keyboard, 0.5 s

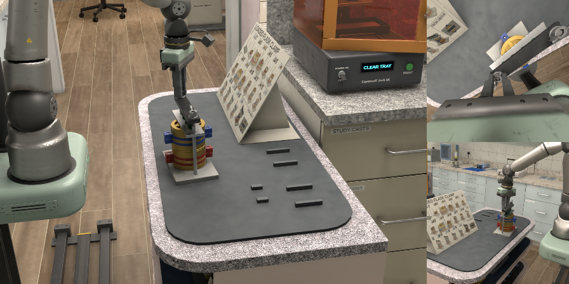R -101 542 1421, 0 100 0, -33 0 -94, 17. Base. Camera 741, -1 44 90, 100 3 0

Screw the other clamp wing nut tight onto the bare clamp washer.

> e8 x8
